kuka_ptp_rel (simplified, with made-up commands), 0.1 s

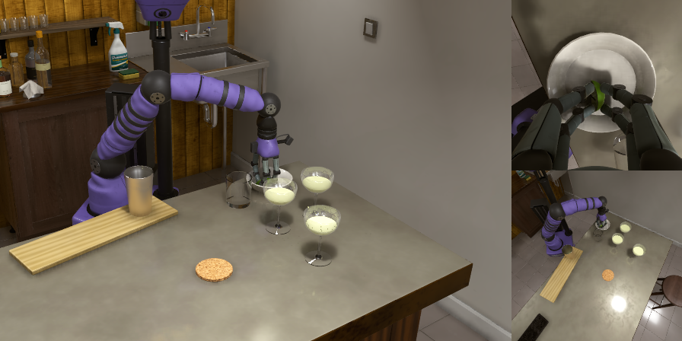R joints -61 32 48 86 -24 73 75, 39 513 23, 0 0 -100, 81 59 0, 7, tips 19 -10 147, 18 13 146, -18 13 147, -18 -11 147. Torso joints 557. Camera 1901 768 994, -88 -14 -45, -17 99 3

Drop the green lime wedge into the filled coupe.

PTP_REL {A1 -0.06, A2 -0.73, A3 0.11, A4 -1.61, A5 0.54, A6 1.82, A7 -0.34}
GRIP(0.0)
